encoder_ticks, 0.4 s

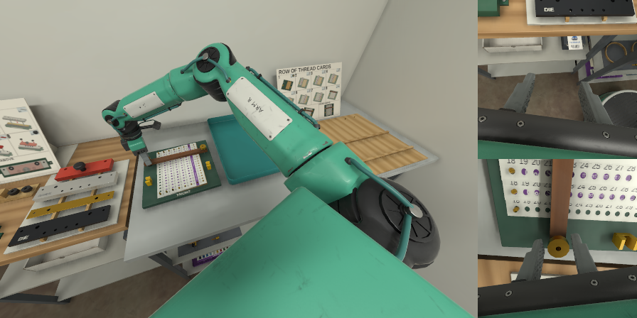R joints 106 6 -129 63 -56 67 140, 715 -43 858, -2 0 -100, -100 9 2, 37. L joints 64 101 -69 126 -81 46 -13, 467 434 932, 50 -35 -79, -57 -82 0, 60. Torso joints 551. Base. Head -39 46. Camera 117 -48 1342, 53 -44 -72, -63 -77 0
3250,2113,580,2764,1414,2808,3637,37,2773,3200,1259,3483,1122,2566,1905,60,551,0,0,2048,1601,2576

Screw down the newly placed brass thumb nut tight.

3214,2136,659,2761,1333,2853,3069,37,2773,3201,1259,3483,1123,2565,1904,60,551,0,0,2048,1601,2576
